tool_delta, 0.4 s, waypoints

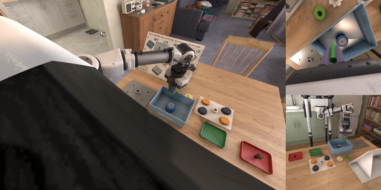R 163 451 398, 0 100 1, 56 1 -83, 16. Base. Camera 589, 0 78 63, 100 0 0

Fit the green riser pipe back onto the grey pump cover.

R484539535499500500484 B500500500
